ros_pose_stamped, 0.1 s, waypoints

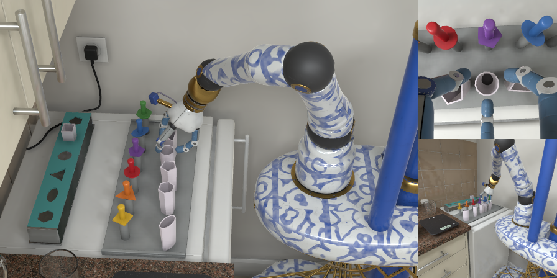R 456 -40 971, 46 -2 -89, -49 -84 -23, 51, tips 0 -33 147, 29 17 147, -29 17 147. Base. Camera 278 1157 2091, 4 -74 -68, -100 -6 0
pose: {position: {x: 0.4559, y: -0.0399, z: 0.9707}, orientation: {x: -0.932, y: 0.276, z: -0.227, w: 0.058}}
gripper: {position: 0.0506}
thumb: {thumb_x: 0.0000, thumb_y: -0.0333, thumb_z: 0.1467}
index: {index_x: 0.0288, index_y: 0.0168, index_z: 0.1466}
middle: {middle_x: -0.0287, middle_y: 0.0167, middle_z: 0.1467}
base: {forward: 0.0000, left: 0.0000, turn_left: 0.000}

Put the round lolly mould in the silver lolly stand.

pose: {position: {x: 0.4556, y: -0.0388, z: 0.9449}, orientation: {x: -0.933, y: 0.274, z: -0.226, w: 0.061}}
gripper: {position: 0.0499}
thumb: {thumb_x: 0.0000, thumb_y: -0.0334, thumb_z: 0.1466}
index: {index_x: 0.0282, index_y: 0.0161, index_z: 0.1465}
middle: {middle_x: -0.0280, middle_y: 0.0172, middle_z: 0.1466}
base: {forward: 0.0000, left: -0.0004, turn_left: -0.001}
